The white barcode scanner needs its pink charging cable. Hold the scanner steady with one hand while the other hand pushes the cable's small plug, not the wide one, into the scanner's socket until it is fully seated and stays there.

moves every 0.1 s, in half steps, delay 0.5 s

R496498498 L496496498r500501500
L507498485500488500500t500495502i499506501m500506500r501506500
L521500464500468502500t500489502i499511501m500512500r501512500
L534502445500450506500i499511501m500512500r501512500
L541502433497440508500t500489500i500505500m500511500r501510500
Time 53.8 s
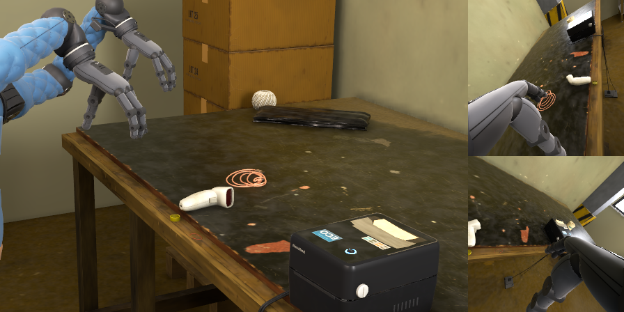C518 R443606622500600500596500471096t517487622i529606624m506607625r482607621e392572556 L447609738500600500404500529096t517513622i529394623m506393625r482393621e379615777

L544502429497436508500t500497500i500505500m500505500
L544502429498434506500t500497500i500504500m500504500
L546502429498434506500t500498500i500501500m500501500e576428446
L546504429498434506500t500491501i500503501m500503500e569416435
L544500429500434506500t500501500i500501500m500501500e562406423
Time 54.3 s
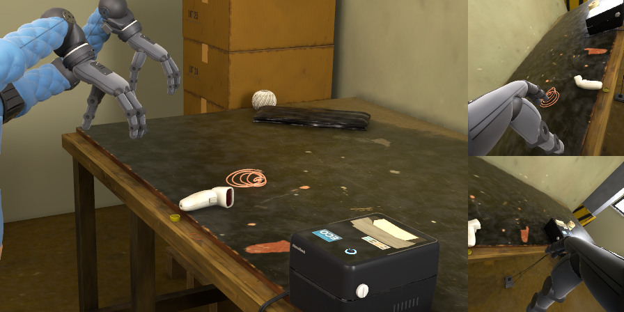C518 R443606622500600499596500471096t517487622i529606624m506607625r482607621e392572556 L453609729496600499400497502081t517502624i528405625m506405625r483406621e386610775

L542502429499434508500t500496500i500505500m500502500e557410412
L544502429498434506500t500502499i500499499m500499500e550414402
L543504431498434506500t500498500i500499500m500501500e543418389
L539502437498440504500t500502500i500498500m500499500e541440389
L535500443498446504500
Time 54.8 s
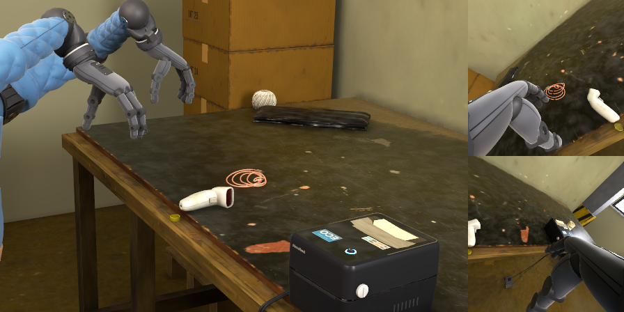C518 R443606622500600499596500471096t517487622i529606624m506607625r482607621e392572556 L466611710492599493418489443068t517495624i528410625m506411625r483409621e407591762

L528500452498456504500
L521500464500468502500
L510500477500480502500
L501498490
hold
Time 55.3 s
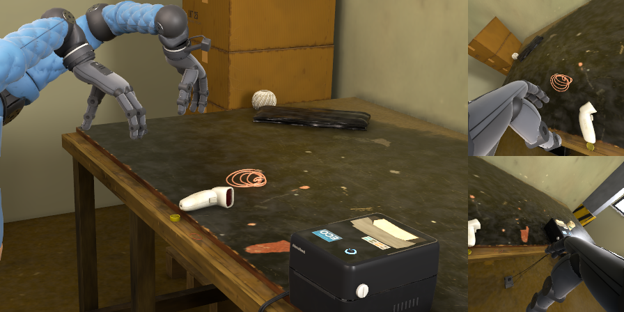C518 R443606622500600499596500471096t517487622i529606624m506607625r482607621e392572556 L479613690491599485471484406069t517496624i527410625m506411625r483409621e422568730

hold
hold
hold
hold
L496494500
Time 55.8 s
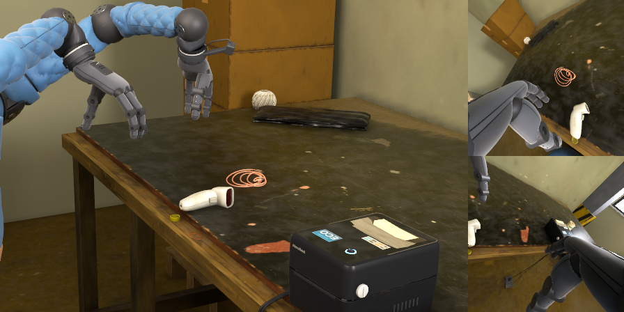C518 R443606622500600499596500471096t517487622i529606624m506607625r482607621e392572556 L483613685492598484488483402069t517496624i527410625m506410625r483409621e426568721

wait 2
L496496498
hold
L496498498
R498504498e504510498 L496506498e501502492
R500518498e508522499 L498518498e501506490
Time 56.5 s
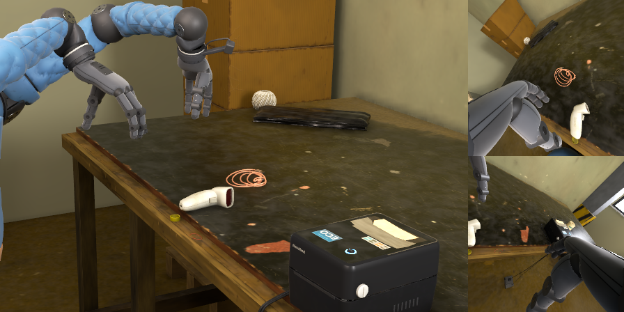C518 R443606622500600500596500471096t517487622i529606624m506607625r482607621e392572556 L483613685492598484487483402069t517496624i527410625m506410625r483409621e425568721

R500532498e512534497 L500530498e503518490
R500542498e514544495 L500542498e504528494
R498550498e517550493 L498550498e506532494
R498550498e519550493 L498550498e506532494
R498544498e517548493 L498542500e506532494
R496538498500500502500e516544495 L496536500e506532494
R496540498e516546495 L496538500e506532494
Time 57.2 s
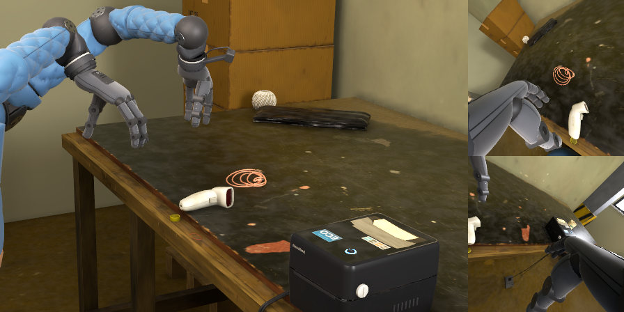C518 R444613622500600500596500471096t517487622i529606624m506607625r482607621e394579556 L483620684492598484487483402069t517496624i527410625m506410625r483409621e425571720

R496540500e518548495 L496540500e508534495
R496542500e518548495 L496540498e508534495
R496540500e518546495 L496540498e509532493
R496538500e518544495 L496538500e507530492
R496536500e518544495 L496534500e507530492
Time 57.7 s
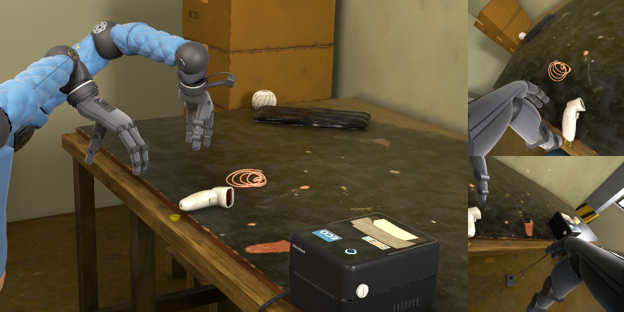C518 R444625621499600499596501471096t517487622i529606624m506607625r482607621e398589554 L483632684492598484487483402069t517496624i527410625m506410625r483409621e426578721

R496536500e518542495 L496534500e504530494
R496530500500500498500e516540495 L494528500e504530494
R494520500e514536497 L494518500e502528496
R492508499 L494506500
L494498500
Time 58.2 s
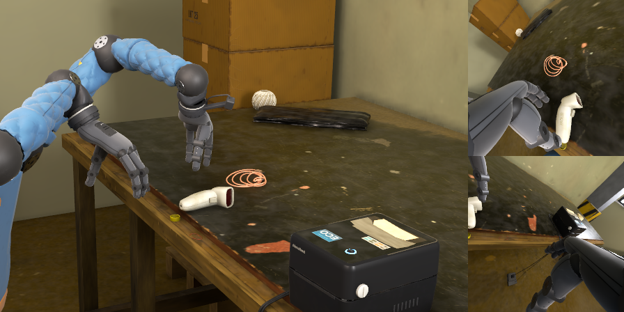C518 R444637622499600499596501471096t517487622i529606623m506607625r482607621e402601553 L483644684492598484487483402069t517496624i527410625m506410625r483409621e426586721

R494496502
hold
hold
L500500500500498500500t500502500m500501500
L498500500500486500500t500500499m500501500r500504500
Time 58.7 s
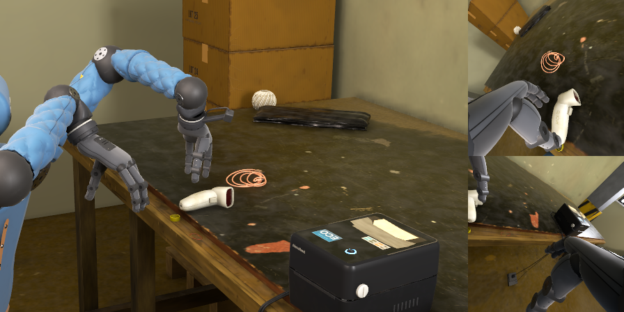C518 R443643622500600500596500471096t517487622i529606624m506607625r482607621e406609553 L483650684492598484487483402069t517496624i527410625m506410625r483409621e425592721

L496504500500472502500t500495500i500503500m500502500e521516488
L496508498500464504500t500500499i500501500m500502500r500502500e529524488
R498498498 L500510500500458506500t500497500i500501500m500501500r500501500e531524488
L498508500498454506500t500488500i500506500m500504500e529522486
L496510502498452506500t500499500i500501500m500501500e525522490
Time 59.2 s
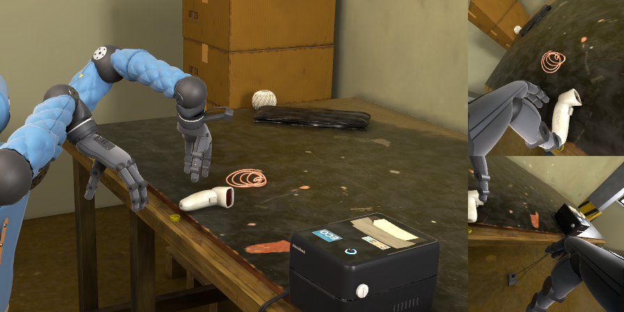C518 R443643622500600499596500471096t517487622i529606624m506607625r482607621e406609553 L482650685492598483489483402070t517497624i527410625m506411625r484409621e425592721

L498512500500454506500e525522488
L498512500500456504500i500498500e521518490
L496520500500464504500m500499500e519518491
L496530500500474502500
L498534498500486502500
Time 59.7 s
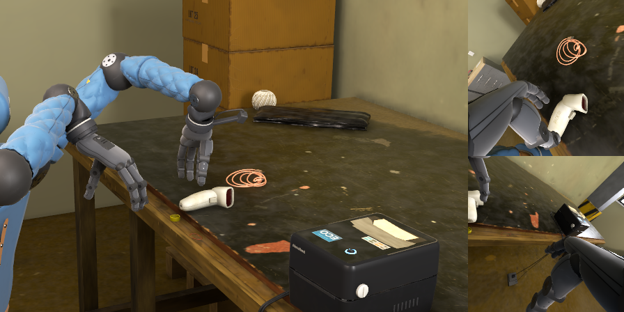C518 R443643622500600499596500471096t517487622i529606624m506607625r482607621e406609553 L483653685496598479532482407057t517488624i527415625m506414625r484413621e432598719

L498530500
L498526500
L496522500
L496512498
hold
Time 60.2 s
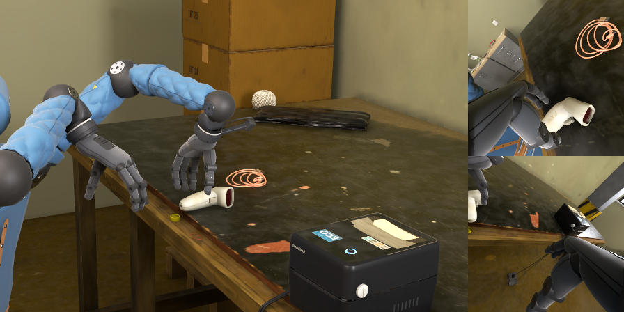C518 R443643622500600499596500471096t517487622i529606624m506607625r482607621e406609553 L483661685499598478559483421064t517493623i527413625m506413625r484413621e435601719

hold
Lt500496500i500502500m500503500r500503500
L496496498500502498500t500494500i500504500m500505500r500505500
Lm500505500
Lt500495500i500504500m500505500r500505500
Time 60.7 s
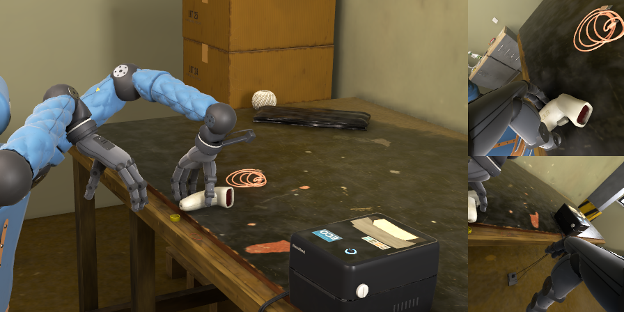C518 R443643622500600499596500471096t517487622i529606624m506607625r482607621e406609553 L483666685499598478558483421064t517493623i527413625m506413625r484413621e436603719

Lt500496500i500505500m500505500r500505500
Lt500496500m500505500r500505500
Lt500496500i500505500m500505500r500505500
Lt500496500i500505500m500505500r500505500
Lt500496500i499505500m500505500r500505500
Lt500496500i499506500m500505500r500505500
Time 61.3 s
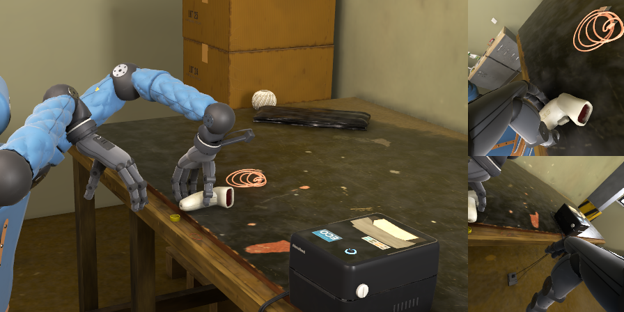C518 R443643622500600499596500471096t517487622i529606624m506607625r482607621e406609553 L483666685499598478558483420052t517487623i527418625m506419625r484419621e436603719

Lt500501500i499506500m500501500r500505500
Lt500496499i500503499m500501499r500505500
Lt501485497i500507498m500504498
Lt502474494i499511497m500507498
Lt502473494i499513497r500504499
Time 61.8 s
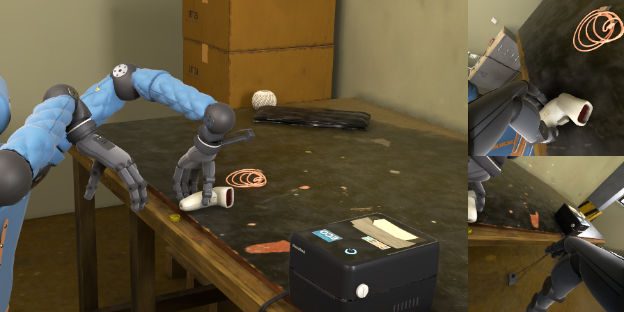C518 R443643622500600499596500471096t517487622i529606624m506607625r482607621e406609553 L483666685499598478558483420040t517482624i526426625m506427625r485428621e436603719

Li499514497m500508498r500505499
L498494500500502500500i499515497m500509498
L500486500500508500500
L502478500500518500500
L502480500500530500500
L504488498500540498500
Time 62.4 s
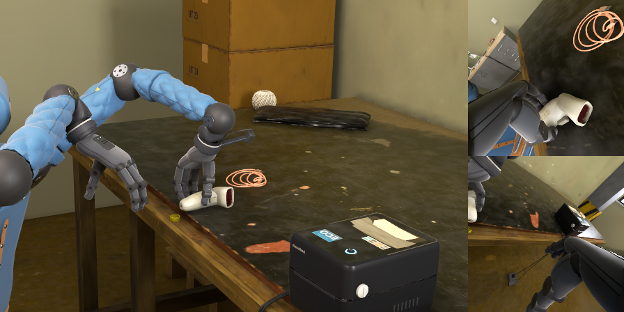C518 R443643622500600499596500471096t517487622i529606624m506607625r482607621e406609553 L483666685499598478558483420037t517480623i526427625m506427624r486432621e436603719

L504494498500546498500
L504494500500548498500
L504494500500550500500
L506496498500550500500e503508508
L506496498500550498500
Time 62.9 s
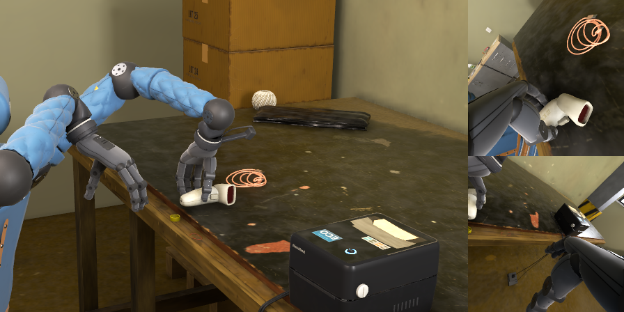C518 R443643622500600499596500471096t517487622i529606624m506607625r482607621e406609553 L483663685496598478546483413036t517480623i526427625m506428625r486433621e436602719

L506496500500550498500
L506496498500550498500
L506496498500550498500
L504496498500550498500
L504496498500548498500
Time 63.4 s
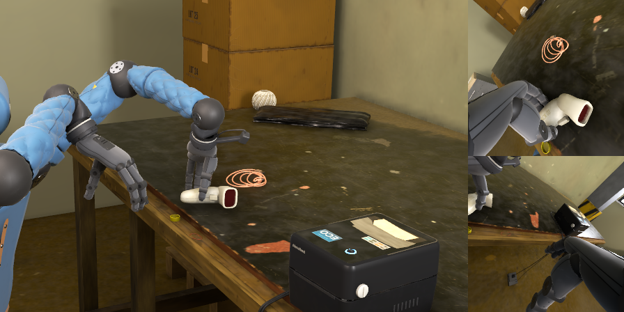C518 R443643622500600499596500471096t517487622i529606623m506607625r482607621e406609553 L485663685486597483498482402036t517480623i526427625m506428625r486433621e434602722

L504496498500548500500
L504496498500550500500
L504498498500548498500
L502498498500546498500e498518524
L502502498500538500500
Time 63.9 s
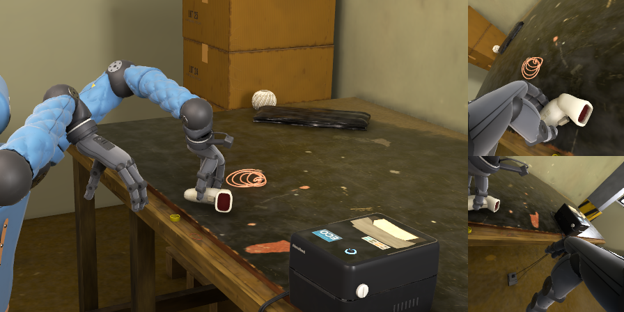C518 R443643622500600499596500471096t517487622i529606624m506607625r482607621e406609553 L487663685481598491456483412036t517480623i526427625m506428625r486433621e432602726

L504506500500528500500
L502510498498522500500
L500510498498518498500
L498504500500510498500
L498498500500504500500
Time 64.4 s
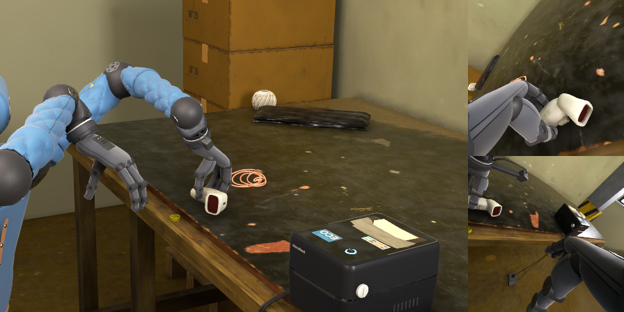C518 R443643622500600500596500471096t517487622i529606624m506607625r482607621e406609553 L489663686479598501419483444036t517480623i526428625m506428625r486433621e430606734

hold
Lt503474493m500508498
Lt502480496i499511498m500506499r500503499
Lt501493499i500504499m500502499r500501500
Lt500501500i500499500m500499500r500499500
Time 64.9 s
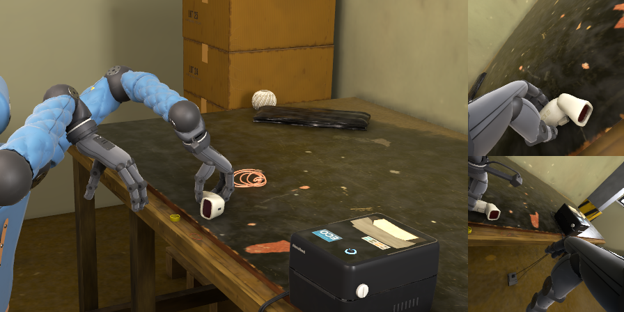C518 R443643622500600499596500471096t517487622i529606624m506607625r482607621e406609553 L490666686480598505411484458036t517480623i526428625m506428625r486433621e430608737

L496498500t500501500i500499500r500498500
Lt499501500i500498500m500498500r500498500
Lt500502500i500498500m500497500r500497500
Lt500505500i501495500m500494500r499493500
Lt500507500i501493500m500493500r499489500
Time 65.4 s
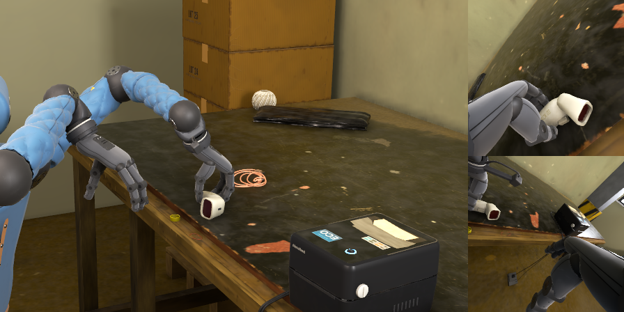C518 R443643622500600499596500471096t517487622i529606624m506607625r482607621e406609553 L490666686480598504411483458038t517481624i526427625m506428625r486432621e430608737

Lt500505500r499490500
L498496498t500502500i500497500m500497500
hold
hold
L496492500
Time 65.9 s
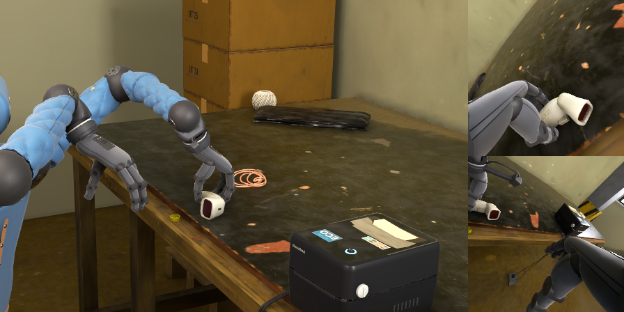C518 R443643622500600499596500471096t517487622i529606624m506607625r482607621e406609553 L490666686480598504411483458047t517486624i526422625m506422625r485426621e430608737

L496468500
L498442500
L498436498
L498446498
L496468498
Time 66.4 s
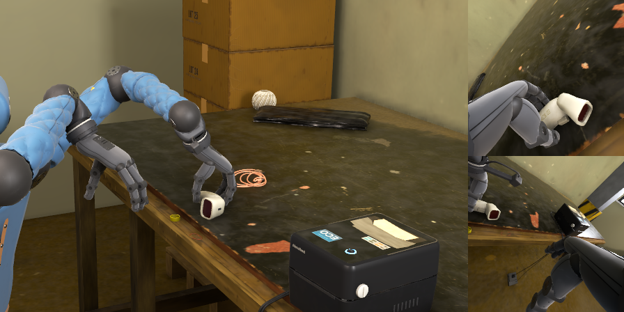C518 R443643622500600499596500471096t517487622i529606624m506607625r482607621e406609553 L490666686480598504411483458055t517489624i527418625m506418625r484418621e430608737

hold
L498496500
hold
hold
Lt500502500i500497500m500505498r500501500
